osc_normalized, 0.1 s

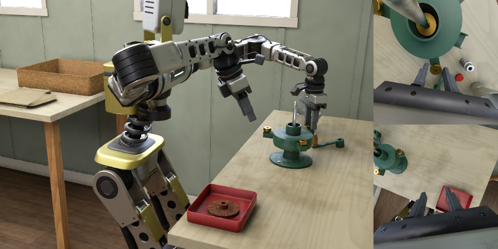R 379 -141 1064, 36 21 -91, 50 -86 0, 46. L 514 276 918, 0 0 -100, -56 83 0, 36. Base. Camera 637 -1287 1425, -34 88 -32, 93 36 0

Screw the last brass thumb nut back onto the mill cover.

[0.000, 0.000, 0.000, 0.000, 0.000, 0.000, 0.17, 0.002, 0.000, 0.002, 0.001, -0.001, 0.019, 0.35, 0.000, 0.000, 0.000]
